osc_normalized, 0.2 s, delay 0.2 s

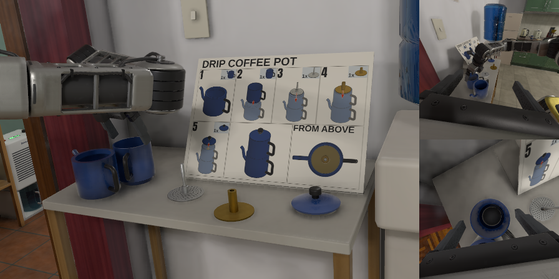R 519 -206 115, 37 -16 -91, -40 -92 0, 110. L 393 67 332, 6 -97 -24, -99 -1 -17, 110. Camera -447 -728 418, 91 30 -30, 28 -95 -11

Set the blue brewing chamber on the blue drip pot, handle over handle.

[0.010, -0.003, -0.104, 0.000, 0.000, 0.000, -1.00, 0.000, 0.000, 0.000, 0.000, 0.000, 0.000, -1.00]
